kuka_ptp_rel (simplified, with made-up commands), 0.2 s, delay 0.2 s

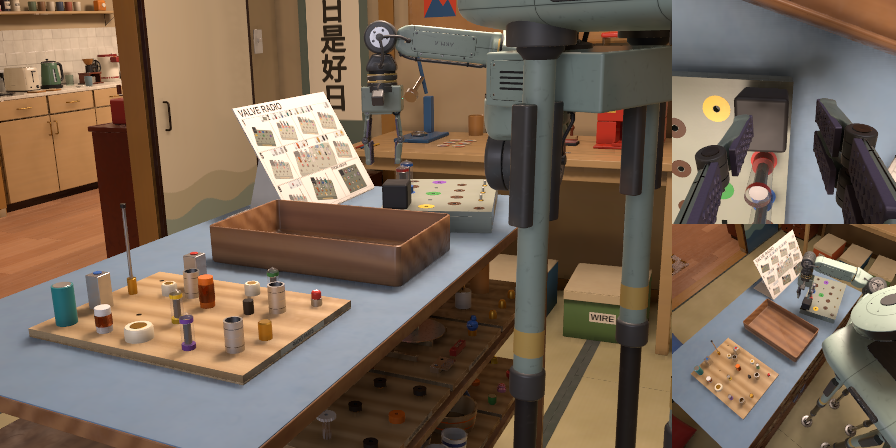R joints 68 110 -75 107 -64 98 -87, 657 -73 167, -3 3 -100, 76 65 0, 47. Torso joints 618. Base. Camera -558 1004 439, 77 -59 -25, -62 -78 -4

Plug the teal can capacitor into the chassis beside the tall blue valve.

PTP_REL {A1 -3.90, A2 -0.96, A3 1.89, A4 3.50, A5 0.82, A6 -0.98, A7 12.01}
SET_torso({t1 0.9})
